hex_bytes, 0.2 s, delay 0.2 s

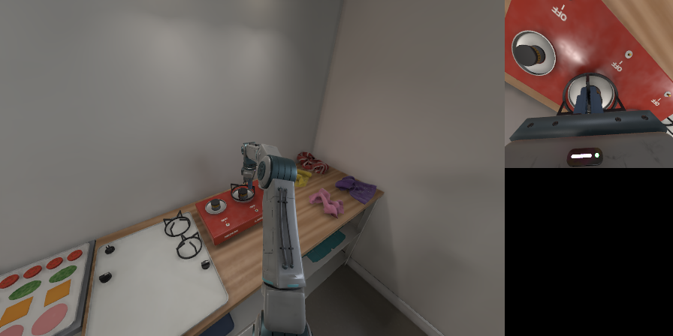R -11 566 750, 0 100 0, -20 0 -98, 5. Base. Camera 711, 0 51 86, 100 0 0

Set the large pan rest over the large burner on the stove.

8077F784F7F57EC7DFFF0800800800
